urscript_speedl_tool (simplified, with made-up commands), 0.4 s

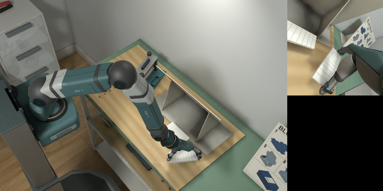R 151 1391 733, 2 98 -19, 99 1 11, 96, tips 15 -22 118, 21 113 120, 4 112 122. Base. Camera 1467, -2 78 62, 100 2 0

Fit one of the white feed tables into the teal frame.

speedl(in_tool([0.055, -0.033, -0.043, 0.00, -0.02, -0.13]), a=5)
rq_move(0)
set_thumb([0.000, 0.000, 0.000])
set_index([0.000, 0.000, 0.000])
set_middle([0.000, 0.000, 0.000])
set_base([0.000, 0.000, 0.000])
